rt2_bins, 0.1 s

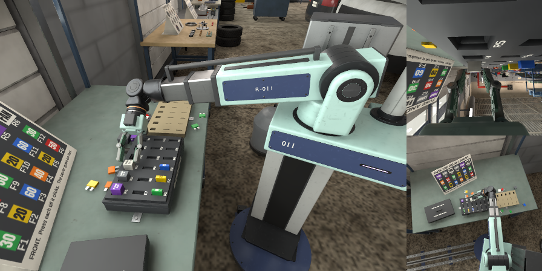R 336 -495 92, 78 32 -55, -38 92 -1, 39. Base. Camera 646 -88 537, -71 -35 -62, -44 90 0

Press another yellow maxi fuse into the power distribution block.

0 130 125 140 109 125 141 152 128 128 128
